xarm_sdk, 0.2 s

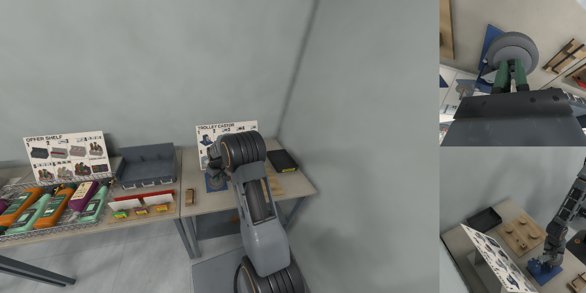R 533 4 925, 0 -1 -100, -51 86 0, 12. Base. Camera 22 141 1582, 74 -23 -63, -30 -96 0
arm.set_servo_cartesian([533.5, 4.2, 924.5, -179.8, -0.3, -149.4])
arm.set_gripper_position(110)
base.move(0.0, 0.0, 0.0)

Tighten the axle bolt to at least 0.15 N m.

arm.set_servo_cartesian([533.7, 4.2, 924.7, -179.8, -0.3, -149.5])
arm.set_gripper_position(246)
base.move(0.1, 0.0, 0.0)
